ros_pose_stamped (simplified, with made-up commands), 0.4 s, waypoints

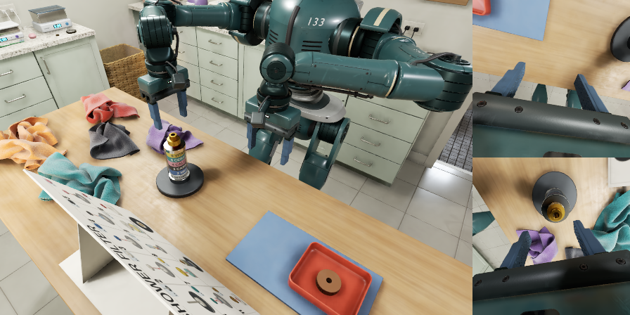R 530 -104 212, -1 1 -100, 100 -7 -1, 69. L 463 149 190, 1 -1 -100, 0 -100 1, 80. Base. Camera 918 413 610, -60 -47 -65, -62 78 1
right_pose: {position: {x: 0.5305, y: -0.1038, z: 0.2122}, orientation: {x: -0.730, y: -0.684, z: -0.001, w: 0.006}}
right_gripper: {position: 0.0692}
left_pose: {position: {x: 0.4633, y: 0.1491, z: 0.1903}, orientation: {x: 1.000, y: 0.001, z: 0.004, w: 0.003}}
left_gripper: {position: 0.0803}
base: {forward: 0.0000, left: 0.0000, turn_left: 0.000}

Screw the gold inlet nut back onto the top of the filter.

right_pose: {position: {x: 0.4636, y: -0.1711, z: 0.2212}, orientation: {x: -0.731, y: -0.683, z: 0.000, w: 0.006}}
right_gripper: {position: 0.0884}
left_pose: {position: {x: 0.4636, y: 0.1485, z: 0.1906}, orientation: {x: 1.000, y: 0.001, z: 0.004, w: 0.003}}
base: {forward: -0.0001, left: 0.0001, turn_left: 0.000}
